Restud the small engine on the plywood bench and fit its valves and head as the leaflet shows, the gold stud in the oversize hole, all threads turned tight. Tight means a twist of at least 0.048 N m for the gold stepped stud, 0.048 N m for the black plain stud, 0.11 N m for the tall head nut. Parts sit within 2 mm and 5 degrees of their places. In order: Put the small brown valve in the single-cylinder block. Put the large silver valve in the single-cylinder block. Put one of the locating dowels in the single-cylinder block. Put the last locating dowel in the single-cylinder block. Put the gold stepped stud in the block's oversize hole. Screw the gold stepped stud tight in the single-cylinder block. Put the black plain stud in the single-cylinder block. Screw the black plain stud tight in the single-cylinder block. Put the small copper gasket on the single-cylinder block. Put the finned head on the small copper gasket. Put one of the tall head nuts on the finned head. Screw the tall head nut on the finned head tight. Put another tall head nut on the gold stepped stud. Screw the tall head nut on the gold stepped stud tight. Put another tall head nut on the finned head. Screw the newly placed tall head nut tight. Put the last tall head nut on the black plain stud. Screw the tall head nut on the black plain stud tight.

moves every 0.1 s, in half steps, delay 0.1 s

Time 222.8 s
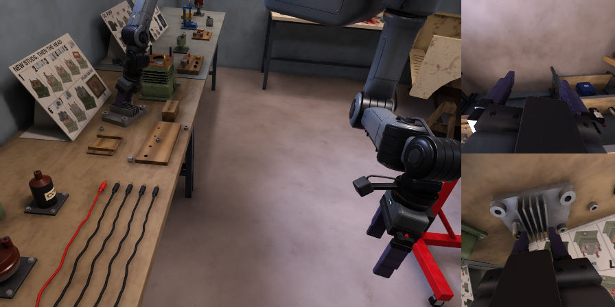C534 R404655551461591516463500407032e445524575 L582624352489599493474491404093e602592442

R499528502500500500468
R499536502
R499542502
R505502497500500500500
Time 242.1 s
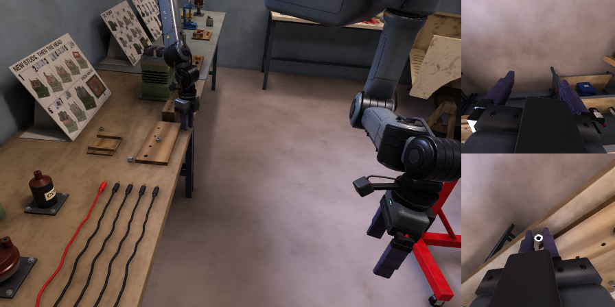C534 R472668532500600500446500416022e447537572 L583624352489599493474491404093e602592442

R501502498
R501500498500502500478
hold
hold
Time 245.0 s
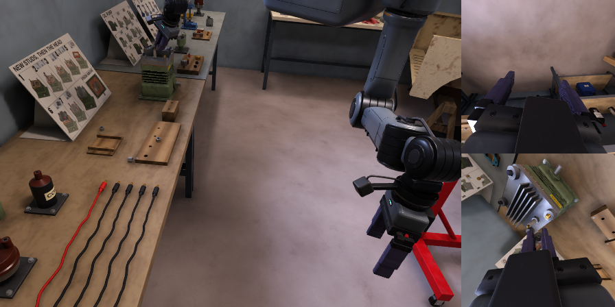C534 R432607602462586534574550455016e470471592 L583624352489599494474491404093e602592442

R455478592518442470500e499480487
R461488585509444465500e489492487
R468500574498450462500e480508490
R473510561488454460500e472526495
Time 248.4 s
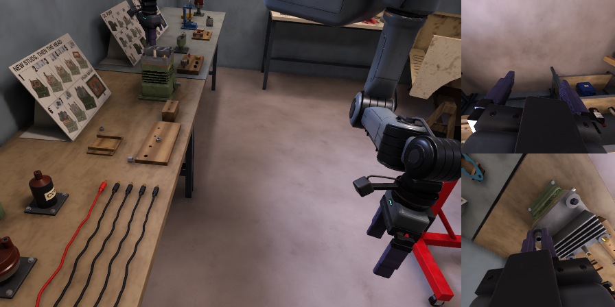C534 R419618633500600500561500421016e463493595 L583624352489599494474491404093e602592442

R499500496500610500500
R499500496500610500500
R497500495499612502500
R497500495499612502500
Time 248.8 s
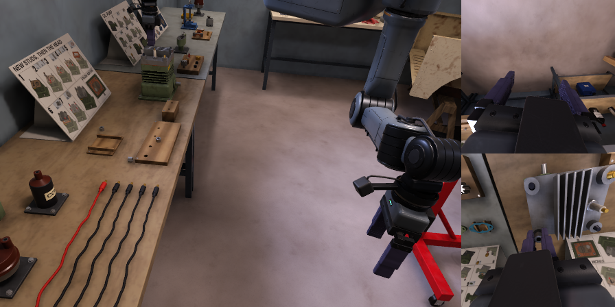C534 R420618632500600500480500402016e466494598 L583624352489599494474491404093e602592442

R495500497500610500500e521516516
R495500497500610500500
R495500497499612502500
R494500498499612502500
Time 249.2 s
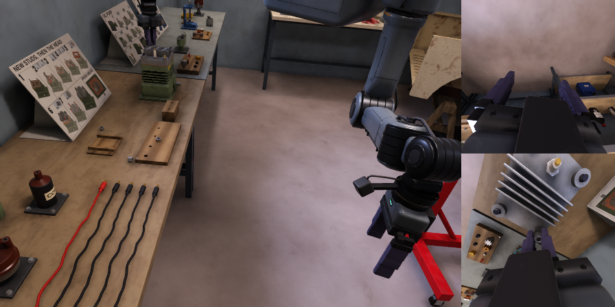C534 R419618631500600500412500452016e470498601 L583624352489599493474491404093e602592442

R494500498500610500500
R494500500500610500500
R494500500500610500500e514530510
R495500503500610500500
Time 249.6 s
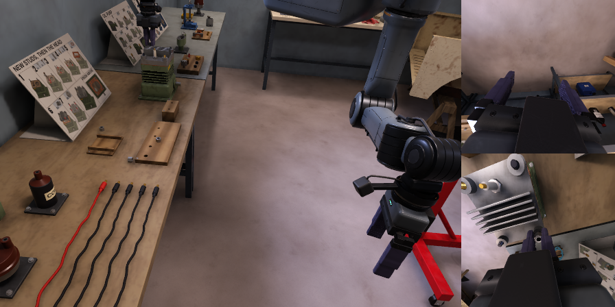C534 R418618631500600500406500535016e473503603 L583624352489599493474491404093e602592442

R495500503500612500500
R497500503502612501500
R497500503500610500500
R497500503500610500500
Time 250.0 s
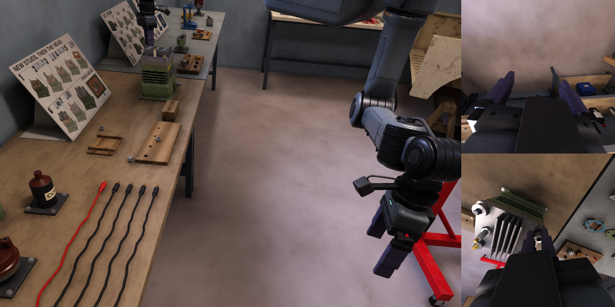C534 R417618632500600500466500594016e475509605 L583624352489599493474491404093e602592442

R499500504500610500500
R499500504500610500500
R501500502500612500500e514534504
R501500502499612502500
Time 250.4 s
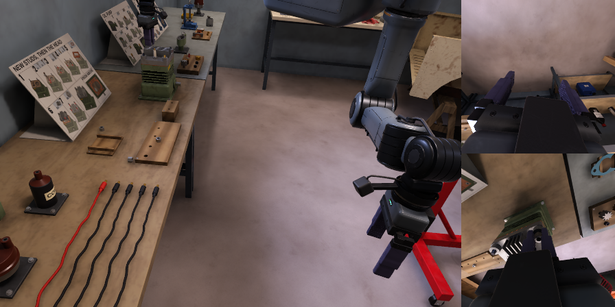C534 R418618633501600500549500587016e478515605 L583624352489599493474491404093e602592442

R501500502500602500510
R500500500500562500500
R500500500499520502500
hold
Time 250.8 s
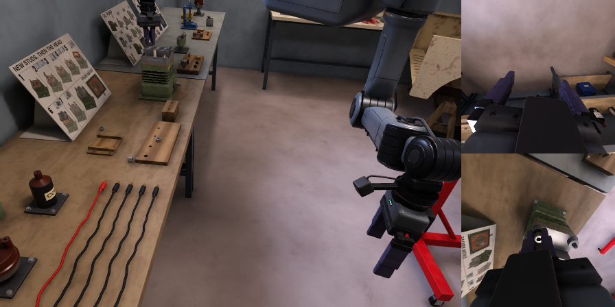C534 R418618633500600500590500544022e479519606 L583624352489599493474491404093e602592442

R500500500500492500500
R499500498500452500500
R497500497500408500500
R499500498502390501500
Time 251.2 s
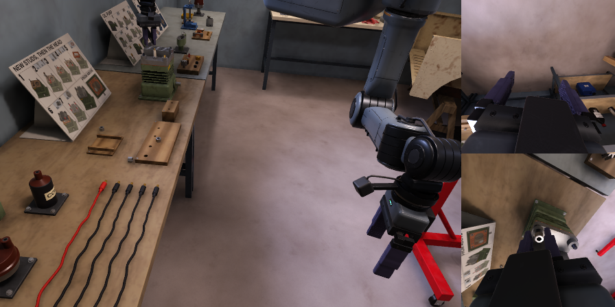C534 R418618633500600499576500565026e478516605 L583624352489599494474491404093e602592442

R501500496500388500500
R501500496500388500500e492478500
R499498498500388500500
R502500499500388500500
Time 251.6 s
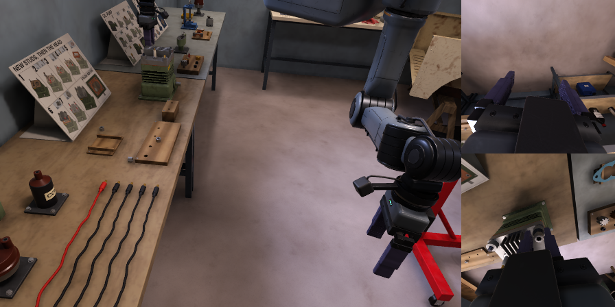C534 R418618632500600500499500600026e476510605 L582624352489599494474491404093e602592442

R502500499500388500500
R502500499500388500500
R502500501500388500500
R501500502500388500500
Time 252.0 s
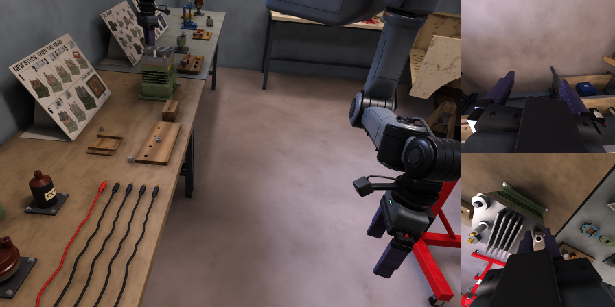C534 R418618632500600500423500563026e473503603 L583624352489599494474491404093e602592442

R499500502500388500500
R500500500500390500500e491480494
R500500500499390502500
R500500500500388500500
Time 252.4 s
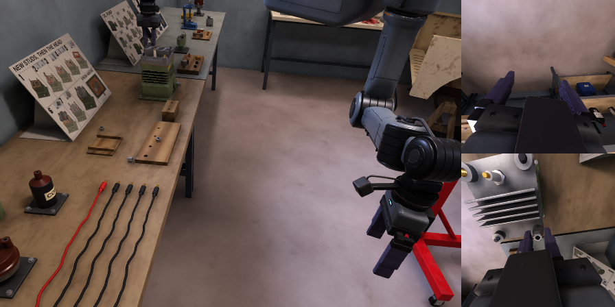C534 R418618632500600500402500482026e470499601 L582624352489599494474491404093e602592442

R500498500500388500500
R500500500500388500500
R501500502500388500500
R500500500500388500500
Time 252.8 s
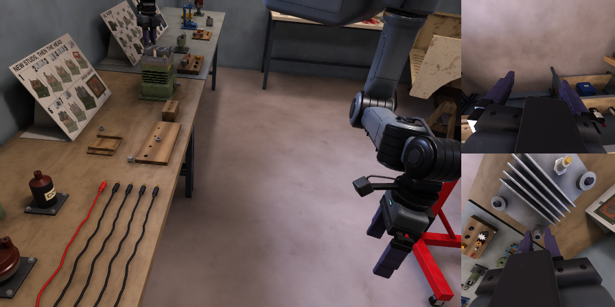C534 R418618632500600500451500413026e466495598 L583624352489599494474491404093e602592442

R498500499500388500500e488494491
R501500498500388500500
R500500500498388501500
R500500500498388499500
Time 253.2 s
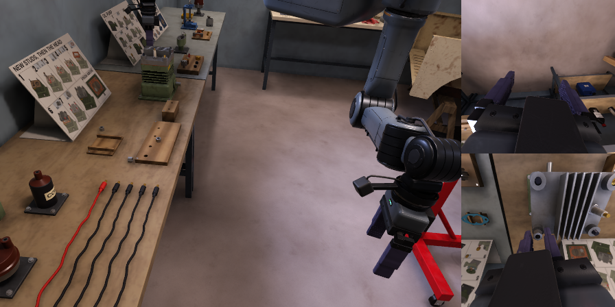C534 R418618632500600500535500406026e462493595 L583624352489599493474491404093e602592442

R500498500500396500474
R500500500500436500500
R500500500500480500500
R500500500
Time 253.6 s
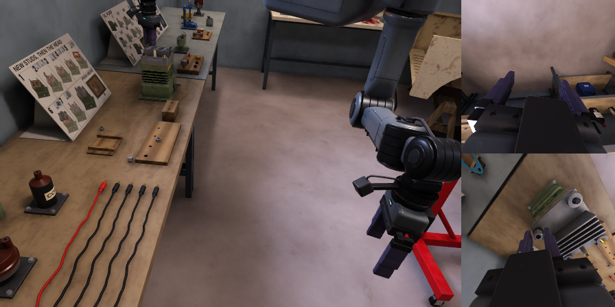C534 R418618632500600500583500444021e460493593 L583624352489599494474491404093e602592442

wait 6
R499500502
hold
hold
R499500502500548500500
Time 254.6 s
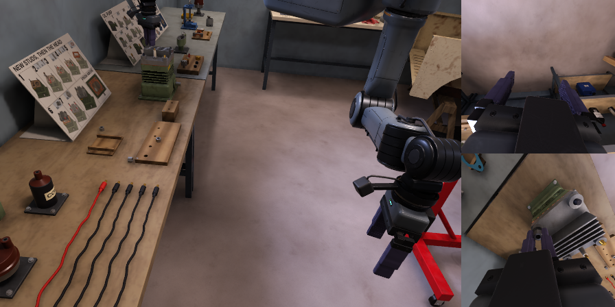C534 R418618632500600500583500444016e460493593 L583624352489599493474491404093e602592442

R499500502500596500500
R499500502502612501500e520506518
R499500502502612501500
R499500502500612500500
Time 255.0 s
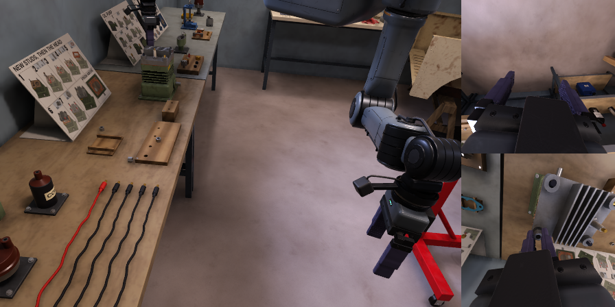C534 R418618632500600500517500401016e464494596 L583624352489599494474491404093e602592442

R499500502500612500500
R500500500500612500500
R500500500500612500500e521514516
R500500500500614500500
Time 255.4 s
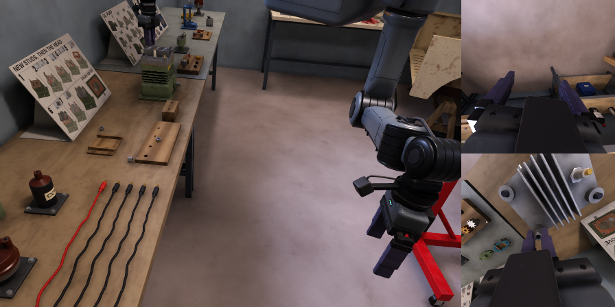C534 R418618632500600500435500424016e467497599 L582624352489599494474491404093e602592442

R500500500500614500500
R499500498500612500500
R499500498500612500500
R499500498500612500500e519526513
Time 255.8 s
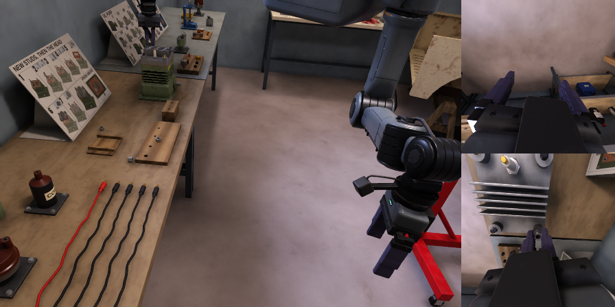C534 R418618632500600500400500502016e471500602 L583624352489599493474491404093e602592442

R499500498500612500500
R497500497500612500500
R496500499500612500500
R496500499500612500500
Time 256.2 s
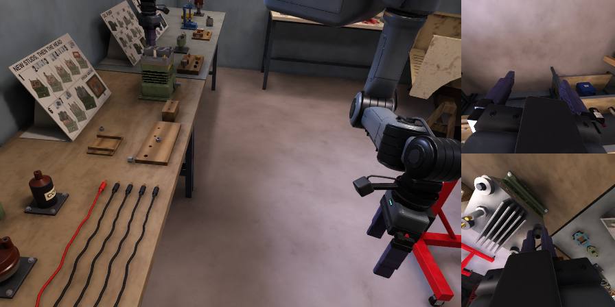C534 R419618632501600500437500578016e475506604 L583624352489599493474491404093e602592442

R496500499499612502500
R496500499499612502500
R496500499500612500500
R496500501500612500500e512536501
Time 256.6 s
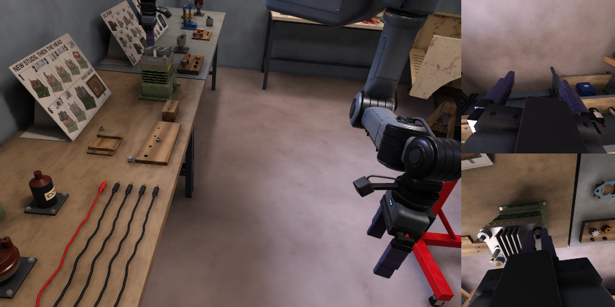C534 R419618632501600500519500598016e477512606 L583624352489599493474491404093e602592442

R496500501499612502500
R496500501501612502500
R496500501502614501500
R495500503500614500500
